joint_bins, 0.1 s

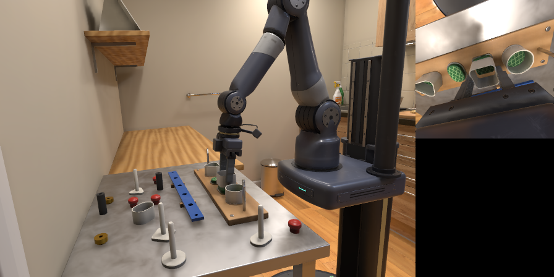R joints -2 24 116 -1 33 4, 400 13 70, 12 0 -99, 2 100 0, 52. Torso joints 529. Base. Camera 644 725 342, -26 -95 -20, -96 27 -6

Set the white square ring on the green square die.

128 131 129 128 125 128 97 128 128 128 128
